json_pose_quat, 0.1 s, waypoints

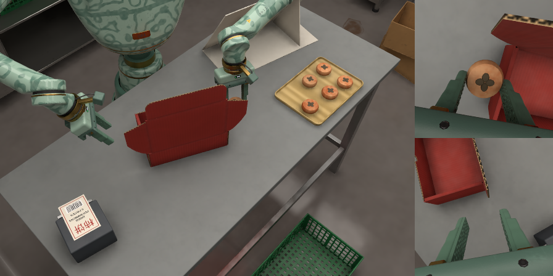R 509 -185 205, 6 47 -88, 100 -8 2, 45. L 462 210 134, 19 0 -98, 2 -100 0, 49. Base. Camera 1238 -153 1113, -55 19 -81, 33 94 0
{"right": {"position": [0.509, -0.185, 0.205], "rotation": [0.157, -0.711, -0.660, -0.187], "gripper": 0.045}, "left": {"position": [0.462, 0.210, 0.134], "rotation": [0.001, -0.995, -0.009, -0.095], "gripper": 0.049}, "base": [0.000, 0.000, 0.000]}

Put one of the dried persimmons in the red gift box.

{"right": {"position": [0.508, -0.185, 0.205], "rotation": [0.155, -0.715, -0.656, -0.186]}, "left": {"position": [0.466, 0.071, 0.134], "rotation": [-0.003, -0.995, -0.007, -0.098], "gripper": 0.044}}
